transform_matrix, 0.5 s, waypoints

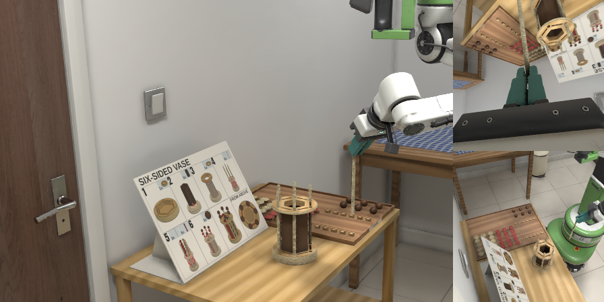R 464 322 333, 54 -39 -74, 59 81 0, 8. Base. Camera 29 1780 774, 47 -84 -28, -88 -48 -3
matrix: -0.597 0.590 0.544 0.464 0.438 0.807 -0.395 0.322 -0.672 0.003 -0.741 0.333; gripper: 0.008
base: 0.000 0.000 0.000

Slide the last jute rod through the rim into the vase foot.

matrix: -0.597 0.590 0.543 0.580 0.439 0.807 -0.395 0.326 -0.672 0.003 -0.741 0.351; gripper: 0.006
